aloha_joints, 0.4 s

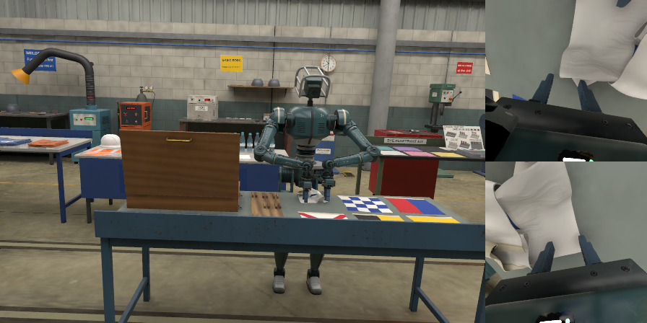R joints 50 23 -84 94 53 -84 -18, 381 -54 6, -1 0 -100, 100 0 -1, 48. L joints 53 29 -91 105 41 -78 -9, 390 76 15, 22 -1 -98, -98 1 -22, 48. Torso joints 483. Base. Camera 2496 -443 663, -98 0 -20, -1 100 3
[0.923, 0.514, -1.590, 1.835, 0.710, -1.355, -0.156, 0.43, 0.872, 0.397, -1.462, 1.649, 0.928, -1.458, -0.312, 0.43, 0.483, 0.000, 0.000, 0.000]

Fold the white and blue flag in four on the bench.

[0.919, 0.512, -1.592, 1.827, 0.705, -1.347, -0.158, 0.43, 0.869, 0.396, -1.464, 1.643, 0.925, -1.452, -0.315, 0.43, 0.483, 0.000, 0.000, 0.000]
